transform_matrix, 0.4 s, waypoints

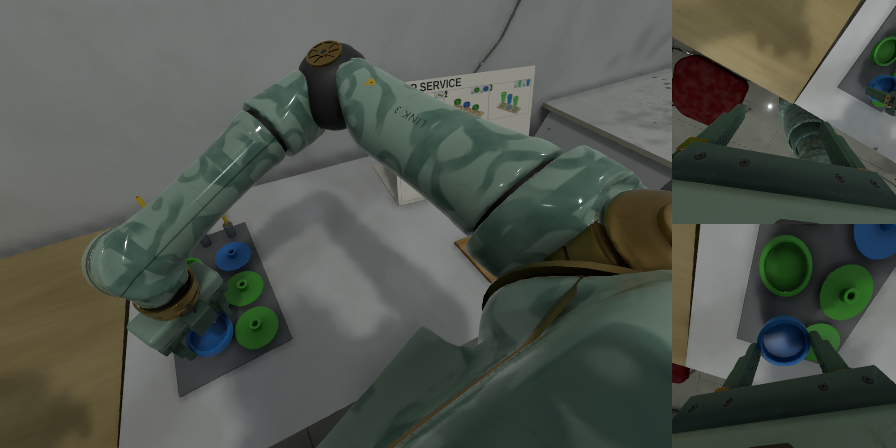R 423 -5 76, 1 1 -100, 31 -95 0, 69. L 366 257 245, 0 0 -100, -2 -100 0, 102. Base. Head -43 49. Camera 163 -52 521, 48 -45 -75, -68 -73 0
right matrix: 0.951 0.310 0.009 0.423 0.310 -0.951 0.006 -0.005 0.010 -0.003 -1.000 0.076; gripper: 0.069
left matrix: 1.000 -0.019 0.000 0.366 -0.019 -1.000 -0.003 0.257 0.000 0.003 -1.000 0.245; gripper: 0.102
base: 0.000 0.000 0.000
head: -0.751 0.852

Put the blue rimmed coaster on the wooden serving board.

right matrix: 0.985 0.172 -0.001 0.396 0.172 -0.985 0.000 -0.150 -0.001 0.000 -1.000 0.080; gripper: 0.059
left matrix: 1.000 -0.019 0.000 0.366 -0.019 -1.000 -0.002 0.257 0.000 0.002 -1.000 0.245
